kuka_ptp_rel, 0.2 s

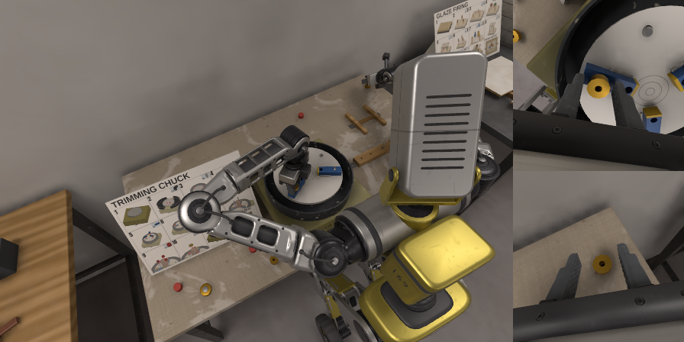R joints 86 41 -107 35 -88 27 15, 716 -496 47, 74 -19 -64, -24 -97 1, 48. L joints 131 50 -105 132 -60 86 115, 290 162 184, 0 0 -100, 61 -79 1, 37. Torso joints 236. Base. Camera -108 386 895, 57 -16 -80, -42 -90 -12

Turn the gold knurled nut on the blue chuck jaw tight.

R: PTP_REL {A1 -0.08, A2 -0.05, A3 0.01, A4 -0.08, A5 0.02, A6 -0.05, A7 -0.02}
L: PTP_REL {A1 3.14, A2 -0.61, A3 -3.51, A4 0.10, A5 0.85, A6 -1.96, A7 20.59}
